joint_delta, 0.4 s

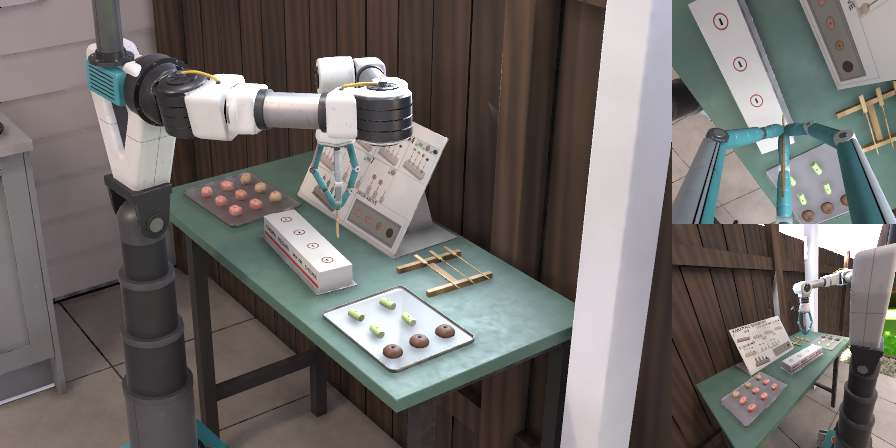R joints 100 63 -105 124 -90 83 -56, 370 -216 169, 1 -1 -100, 45 -89 1, 1, tips 0 -7 199, 6 3 200, -6 3 199. Torso joints 470. Base. Camera -903 -1849 1156, 55 71 -45, 79 -62 -1

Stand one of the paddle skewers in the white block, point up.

R474276526459516481549499t500502499i499499499m502498499 T501 B500500500
